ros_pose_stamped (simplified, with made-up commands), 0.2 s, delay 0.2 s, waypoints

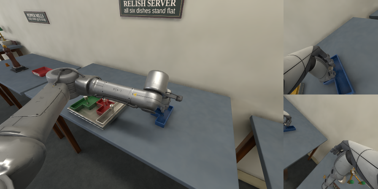R 378 -417 298, 0 0 -100, 100 0 0, 104, tips 9 -10 133, 25 112 135, 7 113 135, -11 113 131. L 600 28 56, 0 0 -100, -98 18 0, 12, tips 16 -36 134, 26 -62 136, 6 -66 135, -11 -59 131. Base. Head 15 36. Camera 139 21 473, 78 21 -59, 26 -97 0
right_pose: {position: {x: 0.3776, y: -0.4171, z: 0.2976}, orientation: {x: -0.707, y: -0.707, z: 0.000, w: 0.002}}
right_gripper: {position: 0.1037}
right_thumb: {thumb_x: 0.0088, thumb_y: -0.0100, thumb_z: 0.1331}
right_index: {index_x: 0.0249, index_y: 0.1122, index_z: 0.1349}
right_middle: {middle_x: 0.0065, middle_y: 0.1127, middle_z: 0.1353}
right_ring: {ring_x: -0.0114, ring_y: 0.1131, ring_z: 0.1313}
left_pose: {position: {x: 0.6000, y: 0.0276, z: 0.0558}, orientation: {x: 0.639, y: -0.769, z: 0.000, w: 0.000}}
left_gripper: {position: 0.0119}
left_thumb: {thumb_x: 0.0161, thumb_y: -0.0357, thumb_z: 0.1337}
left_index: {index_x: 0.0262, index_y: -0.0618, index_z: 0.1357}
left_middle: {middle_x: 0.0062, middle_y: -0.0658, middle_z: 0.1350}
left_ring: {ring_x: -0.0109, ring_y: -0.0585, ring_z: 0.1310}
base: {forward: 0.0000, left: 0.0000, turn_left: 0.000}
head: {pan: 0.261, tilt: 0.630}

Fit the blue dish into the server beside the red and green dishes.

right_pose: {position: {x: 0.3776, y: -0.4168, z: 0.2978}, orientation: {x: -0.707, y: -0.707, z: 0.000, w: 0.001}}
left_pose: {position: {x: 0.6000, y: 0.0276, z: 0.0578}, orientation: {x: 0.641, y: -0.767, z: 0.001, w: 0.000}}
left_gripper: {position: 0.0014}
left_thumb: {thumb_x: 0.0181, thumb_y: -0.0591, thumb_z: 0.1253}
left_index: {index_x: 0.0225, index_y: -0.0454, index_z: 0.1289}
left_middle: {middle_x: 0.0061, middle_y: -0.0567, middle_z: 0.1311}
left_ring: {ring_x: -0.0109, ring_y: -0.0583, ring_z: 0.1310}
base: {forward: -0.0002, left: 0.0001, turn_left: 0.000}
